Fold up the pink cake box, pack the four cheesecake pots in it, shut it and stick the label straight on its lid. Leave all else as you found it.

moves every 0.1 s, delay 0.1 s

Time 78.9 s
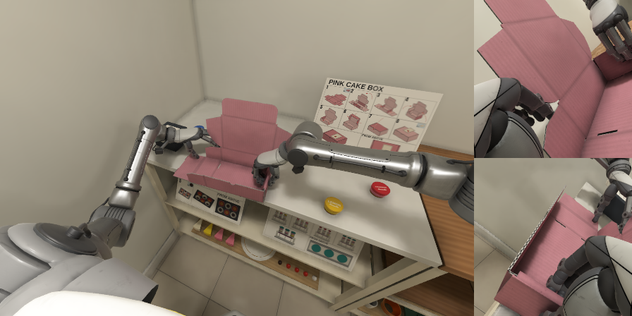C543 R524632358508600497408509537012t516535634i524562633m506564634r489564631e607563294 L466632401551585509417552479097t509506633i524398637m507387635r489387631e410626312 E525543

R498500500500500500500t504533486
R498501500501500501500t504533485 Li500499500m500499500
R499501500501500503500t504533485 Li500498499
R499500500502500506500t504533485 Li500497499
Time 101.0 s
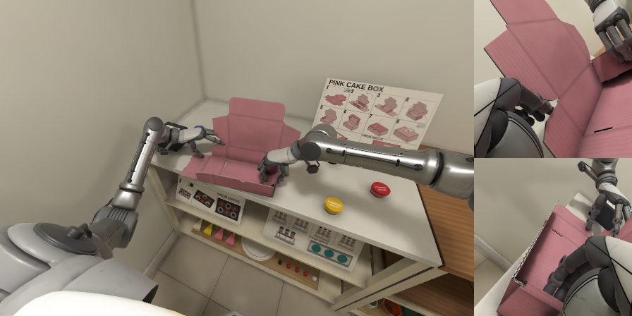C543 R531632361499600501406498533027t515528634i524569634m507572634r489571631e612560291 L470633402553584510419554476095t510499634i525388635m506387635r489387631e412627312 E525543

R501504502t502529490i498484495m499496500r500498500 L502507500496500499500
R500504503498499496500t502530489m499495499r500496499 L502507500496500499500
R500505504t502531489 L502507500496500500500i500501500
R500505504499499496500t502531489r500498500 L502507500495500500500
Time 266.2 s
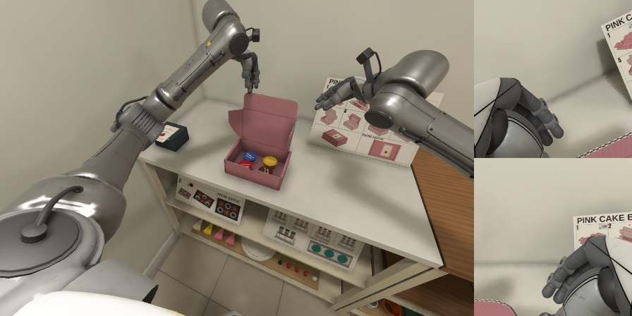C544 R562567382442574534550500586020t516534634i525568635m506571635r489570631e627565275 L509567412522597492464500407027t515472634i525428636m506428636r489427631e430572353 E525543

R474492512497498494500t500499500 L458510526495496487500t499507500i500493500m500493500r500493500
R473494512497499494500 L464515523496496486500t498509500i500491500m500491500r500491500
R473495512497499494500 L473521518496496485500t499507500i500492500m500492500r500493500
R473495511498498494500 L482526514496496483500
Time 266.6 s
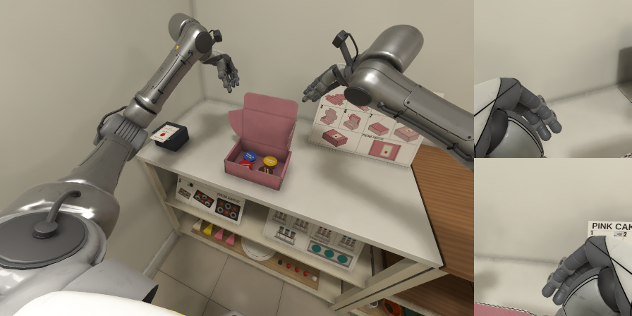C544 R551563388448581528548500588022t515531634i524570636m506569636r489570631e615556287 L491573425544589486470500405047t513481634i525418636m506418636r489418632e418580347 E525543

R473494511498498494500e473483521 L488529511496496483500t500501500
R472494511498498494500e471482521 L490531510496495483500
R472494512498499494500e470483520 L490531510496495483500
R472495512497499494500 L490531510496496482500
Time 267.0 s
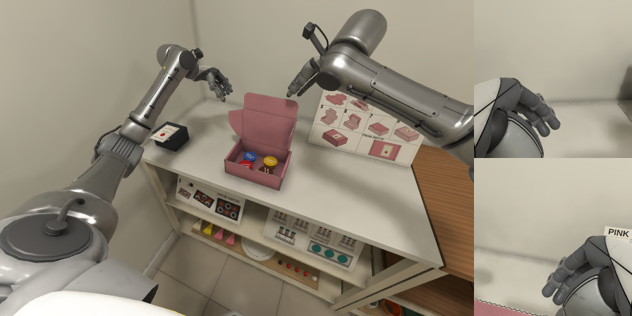C544 R539562394455586523545500589022t515531634i524570636m506569636r489570631e604549295 L486586430565574484476501403052t513483634i525415635m506415636r489415631e415593341 E525543

R473495511497498494500 L491531509496496483500
R473494511498498494500 L493529508496496484500
R473494511498499494500 L501522503497496487500
R473494511498499494500 L511513497499497492500
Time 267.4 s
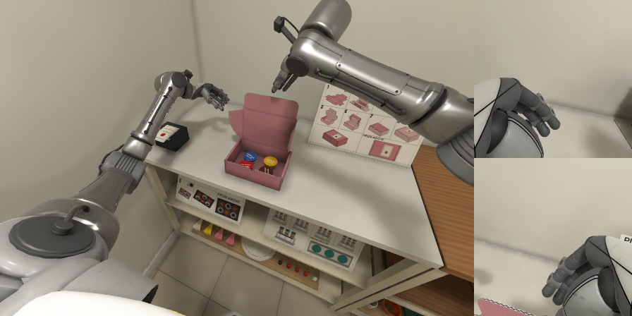C544 R528560399462591518543500590022t515531634i524570636m506569636r489570631e590542302 L484598435582555484481500402052t513483634i525415635m506415636r489415631e417603336 E525543

R475497510498499495500 L520506491499499496500
R480503507499499496500 L525501488
R487507504499499497500 L525499488
R495510501 L519498490
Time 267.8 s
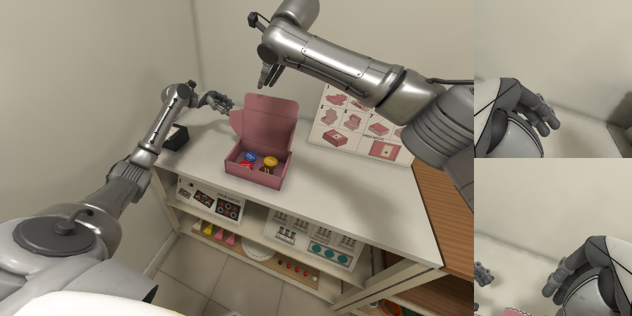C544 R519560404468594514541500591022t515531634i524570636m506569636r489570631e579539305 L491600432585550485482500402052t513483634i525415635m506415636r489415631e420607334 E525543

R499508499 L512499493
hold
hold
hold
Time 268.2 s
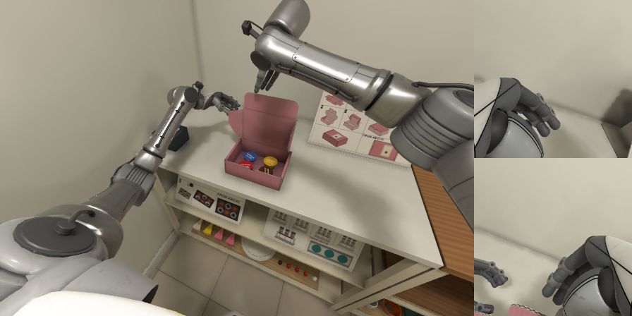C544 R517564404469594514541500591022t515531634i524570636m506569636r489570631e577541306 L496600430585550484482500402052t513483634i525415635m506415636r489415631e422608334 E525543

hold
L501498498
R502498497 L502498498
hold
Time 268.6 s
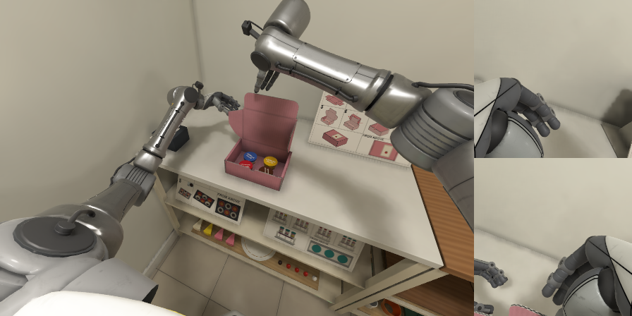C544 R517564404469594514541500591022t515531634i524570636m506569636r489570631e578541306 L496600430585550484482500402052t513483634i525415635m506415636r489415631e422608334 E525543

hold
hold
R500505498t500501500r500499500
R500511497t500502500i500497500m500497500
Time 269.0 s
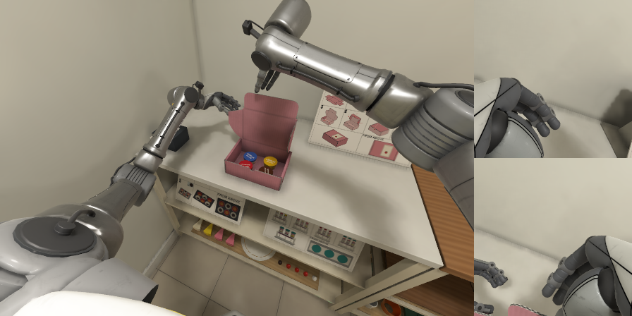C544 R517564404469594514541500591022t515531634i524570636m506569636r489570631e578541306 L496600430585550484482500402052t513483634i525415635m506415636r489415631e422608334 E525543

R499518497t501505500i500493500m500494500r500496500e501510500
R499521497t501505500m500494500r500496500e501512500
R500518498t501505500i500493499m500494499r500495500e500511500 L500498498
R500511498t501505500i500493499m500494499r500495500
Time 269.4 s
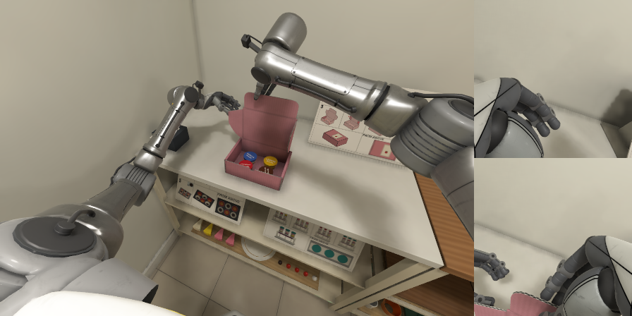C544 R517572404469594514541500591010t516537634i525562636m506563636r489565631e579545305 L496599430585550484482500402052t513483634i525415635m506415636r489415631e422608334 E525543

Rt501504500i500494500m500495500r500495500 L500498498
Rt501504500i500495500m500495500r500495500
Rt501505500i500498500m500496500r500495500 L500499498
R500500498t501506498i499496498m500499499r500494500 L500499498
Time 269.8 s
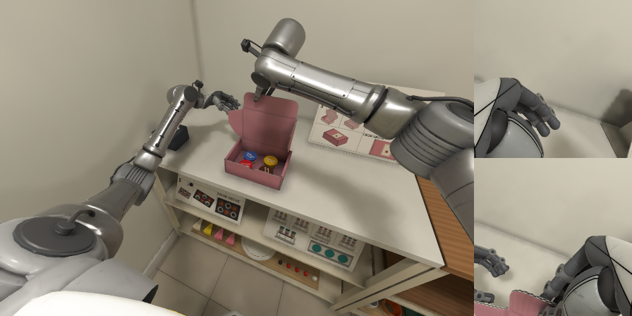C544 R517573404469594514541500591001t517540635i525557636m506557636r489559631e579545305 L496599430585550484482500402052t513483634i525415635m506415636r489415631e422608334 E525543

R500502498t502518492i498490495m500496497r500493500 L499499497
R500503498t503529486i497484492m499492495r500496498 L498498495
R501504498t504531485i497483492r500494497 L497498488
R501505498t503531486i496484493 L496499480
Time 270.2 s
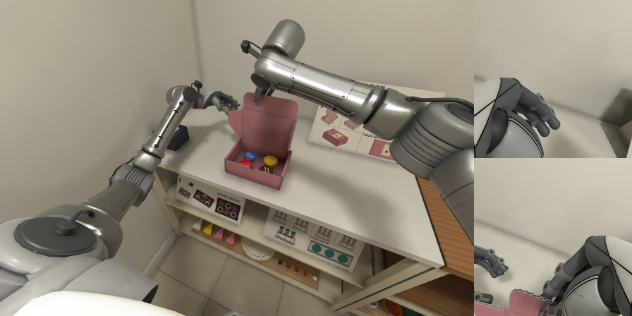C544 R517573404469594514541500591000t517542634i525555635m506556634r489556632e579546306 L495599429585550485482500402051t513483634i525415635m506415636r489415631e421609333 E525543

Rt503530486r500495498 L497499474
R501505499t503530486i502483492 L501499471
Rt503530486 L507499471t500503500
Rt503530486 L513500473t500502500i500502500m500502500r500501500
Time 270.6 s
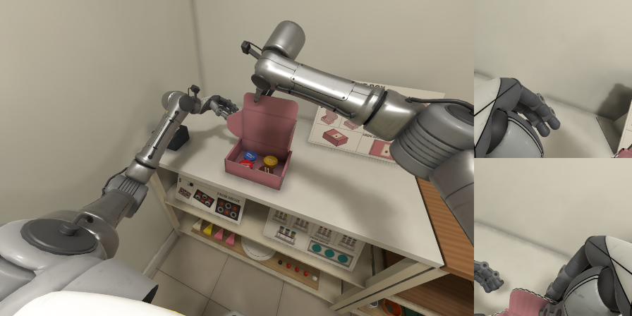C543 R517573404469594514540500591000t517542634i521555635m506556634r489556631e580546306 L495599417585550485483500401049t514480634i525415635m506415636r489415631e416615326 E525543

Rt502530486 L519500477
Rt502530486 L522499482t500501500r500502500
Rt502530486 L519499487r500504500
Rt502530486 L515499491t500496500i500503500m500502500r500506500
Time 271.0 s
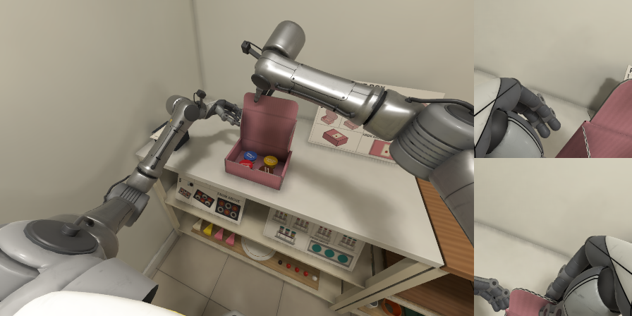C543 R517573404469594514541500591000t517542634i521555635m506556634r489556631e580546306 L502599410585550485482500402046t514479634i525417636m506417636r489418631e418619324 E525543

Rt501529486 L510500495t501485498i500509499m500505499
Rt501529486 L507499497t501482496i499511498m500506498r500503500
Rt501529486 L505499498t502474493i499515497m500509498r500504500
Rt501529486 L505499498t501478493i499512497m500508498r500505500
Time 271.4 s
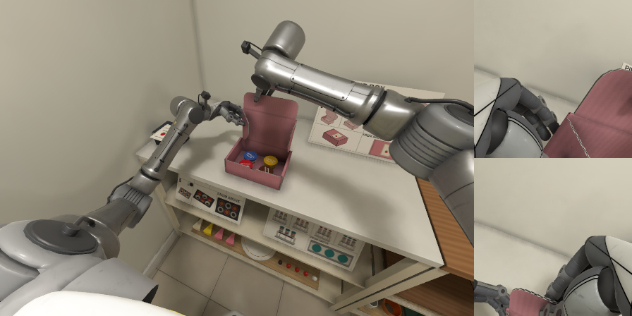C543 R517573404469594514540500591000t517543634i521556635m506556634r489556631e579546306 L505599408585550484482500402020t516464631i524430633m506424634r489423631e419619324 E525543

Rt501529486i500483492 L505499498t500491498i500504500m500504500
Rt500529486r500494497 L504499499t499497500i500502500m500503500r500503500
Rt500529486i499485493 L503498500t499497500i500504500m500503501r500505500
Rt500529486i496487494m500494497 Lt499495499i500505499m500504500r500505500
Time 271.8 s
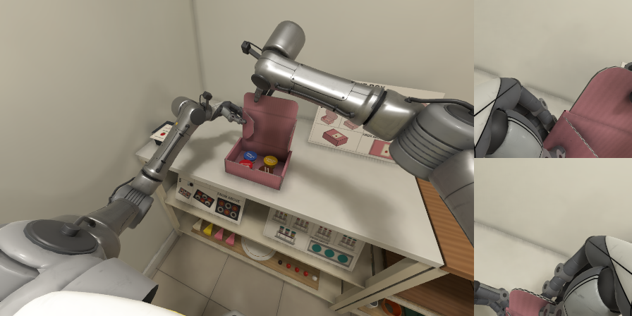C543 R517574404469594514541500591000t517542634i527555635m506556634r488556631e579546306 L506599408585550485482500402008t518457630i524434633m506430634r489429631e420620324 E525543

Rt500530486i495488495r500495498 L503499501t499494499i500505499m500504500r500504500
Rt500530486 L503499501t499492497i499506498m500504499r500504499
Rt500529486i495486494 L502499501t500490497i499507498m500504499r500504499
Rt500529486 L502499501t500489496
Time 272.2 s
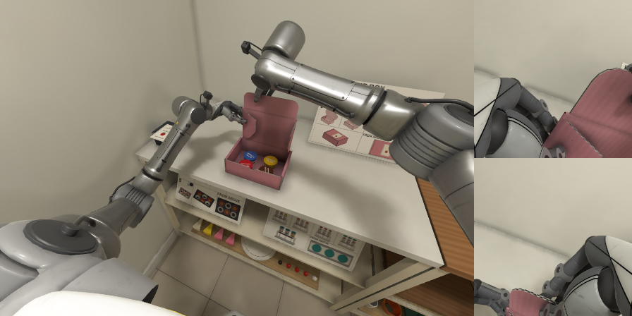C543 R517573404469594514541500591000t517542633i525556635m506556634r488556631e579546306 L506599408585550484482500402004t518456630i524437633m506433634r489433631e420619324 E525543

Rt500529486i496485493 L501499501t500488495i500507498m500503499
Rt500529487 L501499501t499489496m500503500
Rt500529487 L501499501t500486495i499507498m500503500r500503499
Rt500529487 Lt500484493m500503499
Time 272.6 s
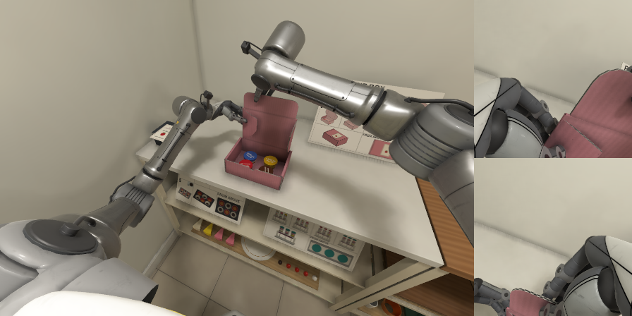C543 R517573404469594514541499591000t517543633i525556635m506557634r488556631e579546306 L506599409585550484482500402002t518455631i524439633m506435634r489434631e420619324 E525543

Rt500529487r501494497 Lt501481492i499509497m500505499
Rt499529487 Lt501480491i499510496
Rt499529487 Lt501479490i499511496m500506498
Rt499529487 Lt501477489i499512495
Rt499529487 Lt501477489m500507497
Rt499529487m500494498 Lt501477489
Rt499529487 Lt501477489i498512495
R500504498t499529486 L501500500t501477489
R500503497t499529486 L501501499t501477489
R500502496500501500500t499529487 L502503499500501500500t501477489
R500501496502502499500t499528487 L502505499t501477489i498513495
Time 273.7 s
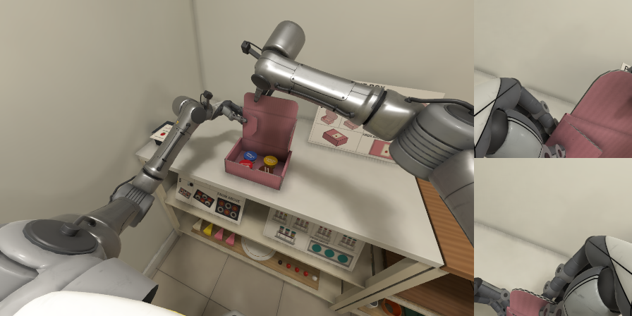C543 R517573404469594514541499591000t517543634i525556635m506557635r489557631e580546306 L506599409585550484482500402000t518454631i524439633m507436634r489435631e420619324 E525543

R500501494506501497500t499528487m500493497 L502505499t501477489
R499502492510501495500t499528487 Lt501477489r500501500
R498503491514501494500t499528487 L502505499t501477489
R498504491516500493500t499528487 Lt501477489
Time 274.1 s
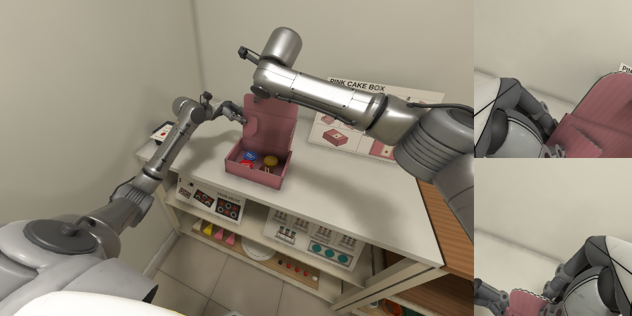C543 R516574402475593526542487590000t517543634i525556635m506557635r489557631e583549305 L506599409585550484481501402000t518454631i523440634m507436634r489434631e420619324 E525543

R497505490516500492500t499528487 Lt501476489r500502500
R497506489516500492500t498528487i496484492 Lt501476489
R497507489517500493500t498527487i496483492e507513497 Lt501476488i499512495
R497508489517500493500t498526487i498481491 Lt501475488r500503499
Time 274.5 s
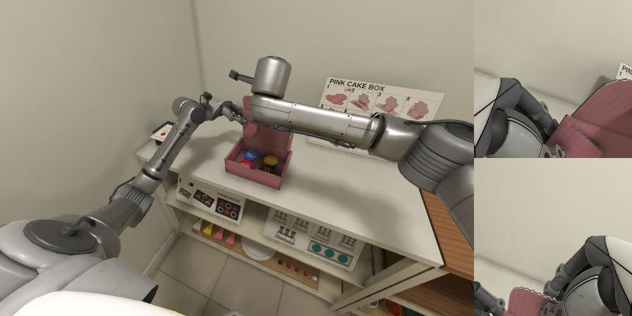C543 R515574400485586548538460583000t518544633i521557635m506557635r489557631e587555304 L506599409585550484481501402000t518455632i523440633m507436634r488434631e420620324 E525543

R496509489517500492500t498526488i501479490 L502505501t501475487
R496509490517500492500t497525488m500492496 Lt501475487
R496511490517500492500t497525488i499480491 Lt501475487r500502500
R496512491517500493500t497525488i498481491e497516499 Lt501475487
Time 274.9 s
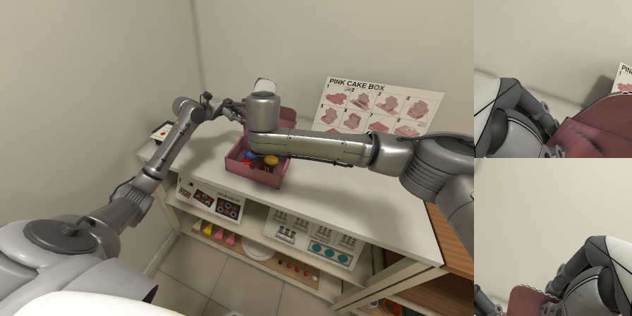C543 R514575397494572569532436570000t518544633i524557636m507557635r489556631e588561303 L506599409585550484481501402000t518455632i524441633m507436634r488435631e420619325 E525543

R496514491517500493500t497525488e496515499 Lt501475487
R497516492517500492500t497525488i499480490e495516499 Lt501475487r501503499
R498517492517500492500t496525488i502478489r500493497e494517499 Lt501475487m499507497
R498518494516500493500t496525488i501479490e493517499 Lt501475487
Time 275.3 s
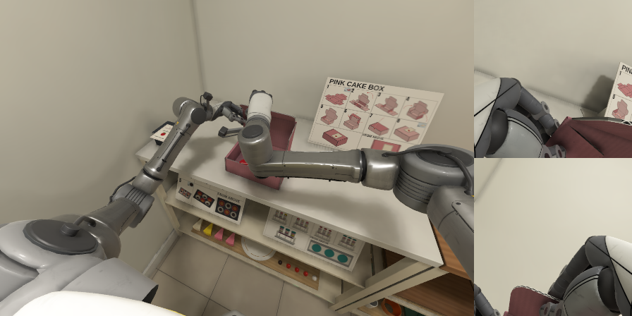C543 R512579394501555583525419554000t518544633i520557635m507557635r489557631e587565303 L506600409585550484481501402000t518455631i524441633m507436634r489434632e421620325 E525543

R499519496516500493500t496525488i498482492e490517500 Lt501475487
R500520498517500492500t496526488e488517500 Lt501475488r500502500
R500520499517500493500t496527488i496486494e487517500 Lt500475488
R501518499516500493500t497529487i493492497m499494498 Lt500476488m499508497
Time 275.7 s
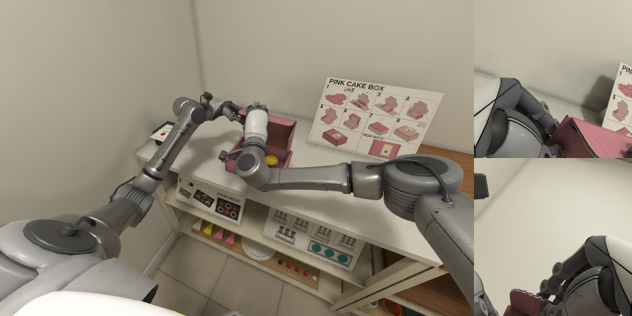C543 R511585392507529595513405528000t517541634i530554635m507556634r489556631e582573303 L506600409585550484481501402000t518454631i524440634m507435635r489434632e421620325 E525543

R501515499512500494500t497530486i494491496m499494497 Lt500476488r500503499
R501511500507500497500t497529487i495488495 Lt500476488
R502507500503500499500t497528487i496486494r500492496 Lt500476488
Rt497522491i498489495m500494497r500494497 Lt500476488
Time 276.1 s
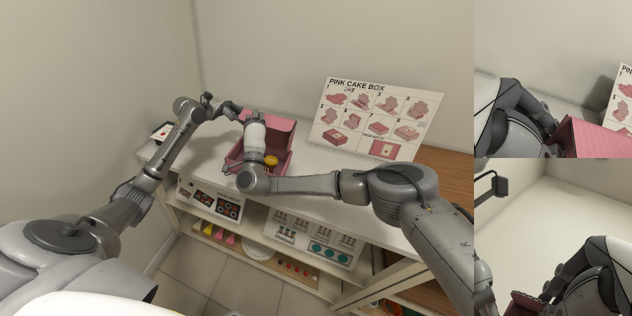C543 R511589392508513599505401513000t517542634i525556635m506558635r489558631e578576303 L506599409585550484481501402000t518454631i524440634m507435635r489434631e421619325 E525543

Rt499507497i500496498m500498499r500498499 Lt500476488
R501503500t500500499i500501500m500500501r500500501 Lt500476488
R500503498t500499500m500501500r500501500 Lt500476488
R498503496499500502500i499501500 Lt500476488r500502500
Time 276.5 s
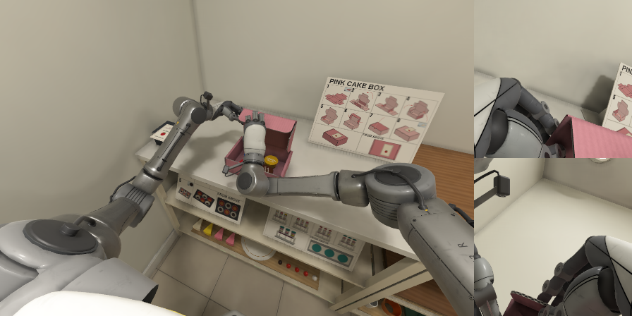C543 R511589392509513599505401512002t517540634i526557636m507559636r489560632e578577303 L506599409585550484481501402000t518454631i524440634m507435635r489434631e420619325 E525543

R497503496498500502500i499501500m500500499r500500499 Lt500476488
R497504495t500499499i499501499m499501499r500500499 Lt500476488
R497504495497499501500t499495500i500507500m499504499r500505499 Lt500476488r500503499
R497503495496499502500t500497500i500505499m500501499r500501499 Lt500476488
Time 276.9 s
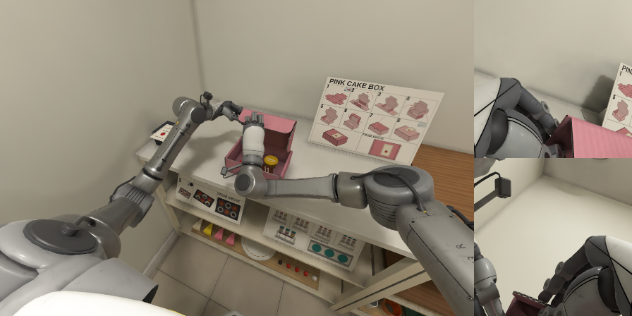C543 R510590390508515599507401514007t517540633i526561636m506563636r489564632e578578302 L506599409585550484481501402000t518454631i524440634m507435635r489434632e420619325 E525543

R498501495492500504500t499496501i499507499m500503499r500503499e502498500 Lt500476488
R498499494487500506500t499496501e507496499 Lt500476488r500502500
R498498495484500507500t499493501i499505501m500504499r500504499e508496499 Lt500476488
R499497496483500508500t499496500i500501501m500502499r499502499e508497499 Lt500476488
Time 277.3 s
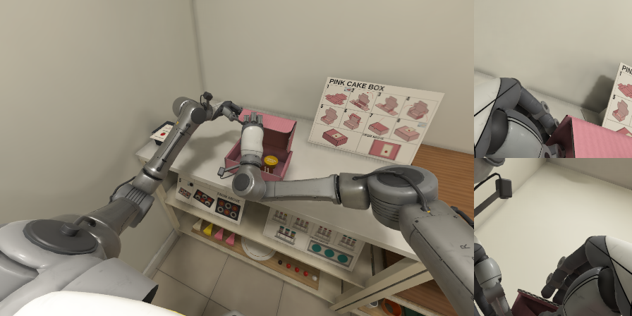C543 R509591388506529595513405528019t516534634i525568635m506570635r489570632e581577302 L506600409585550484481501402000t518454631i524440634m507435635r488434632e420620324 E525543

R499497496483500508500t499495500i500503501m500504499r499504499e507497499 Lt500476488
R500496496483501508500t500498500i500501500m500500499r500501499e506497499 Lt500476488
R500497496483501508500t499495500i500505500m500502499r500502499e505497499 Lt500476487m499509496
R500497497484500508500t499493500i500507500m500505499r500504499e504496500 Lt500476487
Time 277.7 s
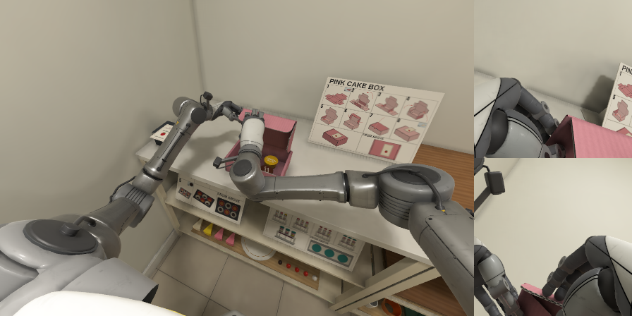C543 R508591386502553585523417551029t515529635i525571636m506576635r489577631e584575302 L506600409585550484481501402000t518454631i524440634m507435635r488434632e420619324 E525543

R500498497487500507500i500507500m500505499r500505499 Lt500476487
R500498498491500504500t500497500r500502500 Lt500476488
R500499499496500502500 Lt500476488
Rr500498501 Lt499476488
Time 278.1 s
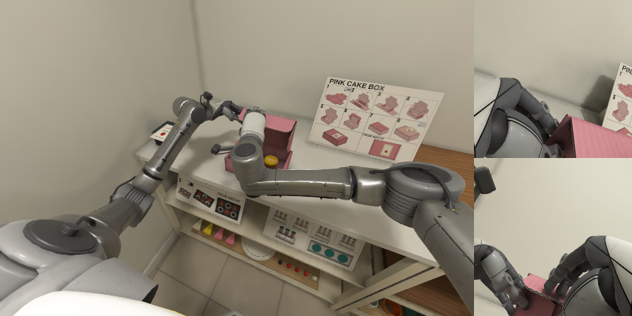C543 R507591385497566575529429564042t514523634i525579636m507582634r489583630e585574302 L506599409585550484481501402000t518454631i524440634m506435635r488434632e420619325 E525543

Rm500498501r500496501 Lt499476488
Lt499476488
Rm500498501r500495500 Lt499476487
Rm500498501r500495500 Lt499476487
